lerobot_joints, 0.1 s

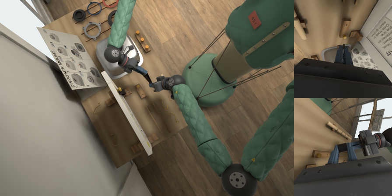R joints 47 51 -63 102 118 -83 -3, 630 -181 176, -51 64 -57, -42 39 82, 25. L joints 88 24 -120 121 28 -51 30, 622 -99 140, 44 -43 -79, 88 2 48, 4. Torso joints 782. Base. Camera 769 112 1261, -7 -14 -99, -86 51 -1
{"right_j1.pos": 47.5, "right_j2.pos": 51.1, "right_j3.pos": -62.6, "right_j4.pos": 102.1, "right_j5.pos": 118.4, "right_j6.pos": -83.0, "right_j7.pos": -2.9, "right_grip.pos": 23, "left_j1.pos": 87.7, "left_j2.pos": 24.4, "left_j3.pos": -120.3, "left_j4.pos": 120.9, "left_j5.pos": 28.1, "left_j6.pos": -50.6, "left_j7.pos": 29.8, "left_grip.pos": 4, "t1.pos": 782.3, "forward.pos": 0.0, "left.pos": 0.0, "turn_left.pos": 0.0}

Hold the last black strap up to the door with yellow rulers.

{"right_j1.pos": 47.4, "right_j2.pos": 51.1, "right_j3.pos": -62.7, "right_j4.pos": 102.2, "right_j5.pos": 118.4, "right_j6.pos": -82.9, "right_j7.pos": -2.6, "right_grip.pos": 0, "left_j1.pos": 87.5, "left_j2.pos": 24.4, "left_j3.pos": -120.2, "left_j4.pos": 121.0, "left_j5.pos": 27.6, "left_j6.pos": -51.1, "left_j7.pos": 30.2, "left_grip.pos": 28, "t1.pos": 782.3, "forward.pos": 0.0, "left.pos": 0.0, "turn_left.pos": 0.0}
